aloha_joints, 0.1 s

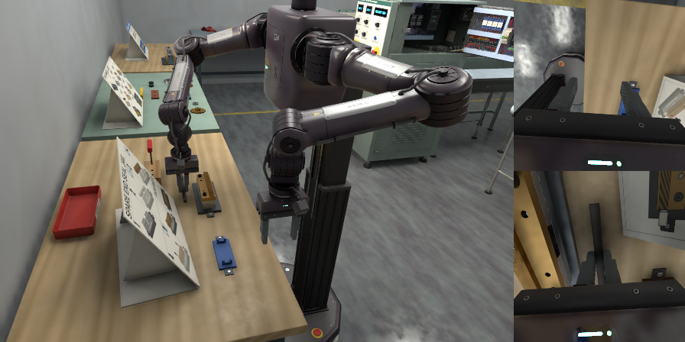R joints 75 19 -114 87 -60 -13 67, 420 -65 31, 0 0 -100, 100 0 0, 12. L joints 89 113 -111 133 -73 -15 17, 226 411 167, 0 0 -100, 100 0 0, 64. Torso joints 901. Base. Camera 478 1036 725, -25 -83 -49, -96 26 4
[1.546, 1.977, -1.938, 2.315, -1.271, -0.256, 0.297, 0.58, 1.307, 0.335, -1.996, 1.518, -1.040, -0.226, 1.177, 0.10, 0.901, 0.000, 0.000, 0.000]

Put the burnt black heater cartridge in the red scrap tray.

[1.546, 1.978, -1.938, 2.316, -1.270, -0.257, 0.296, 0.58, 1.394, 0.382, -1.940, 1.642, -1.142, -0.196, 1.249, 0.00, 0.901, 0.000, 0.000, 0.000]
